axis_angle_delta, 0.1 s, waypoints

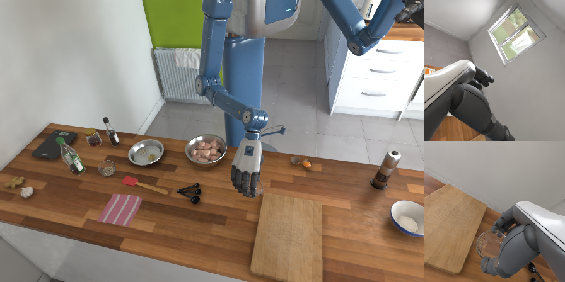R 640 -477 135, 14 -3 -99, 62 -77 11, 71, tips 22 20 176, 29 112 178, 6 111 177, -17 106 173, -39 108 155. L 788 26 698, 37 -91 -17, -89 -40 21, 136, tips 21 15 175, 30 -148 177, 6 -149 178, -18 -150 173, -40 -147 146. Camera 1198 -928 1064, -65 32 -68, 50 86 -7

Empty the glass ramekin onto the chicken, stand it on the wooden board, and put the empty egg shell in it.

right position: 10.1 1.1 -0.6; rotation: 0.63 -0.70 -0.33 17.8; gripper: 5.6; thumb: 0.0 1.9 -0.3; index: 0.0 -1.1 -0.1; middle: 0.0 -0.9 -0.2; ring: 0.0 0.0 0.0; little: 0.0 0.0 0.0
left position: 0.0 0.0 0.0; rotation: -0.44 -0.80 -0.41 0.1
